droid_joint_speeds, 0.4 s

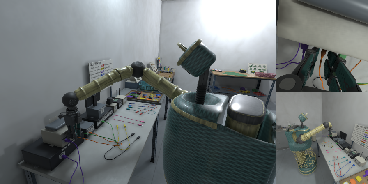R joints 119 -8 67 81 -55 -71 57, 657 326 938, 0 0 -100, 33 -94 0, 23. Torso joints 520. Base. Camera -106 699 1474, 58 -76 -31, -79 -61 2

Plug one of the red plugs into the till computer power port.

[0.03, 0.03, 0.04, 0.04, 0.00, -0.03, 0.02, 0.78, 0.001, 0.000, 0.000, 0.000]
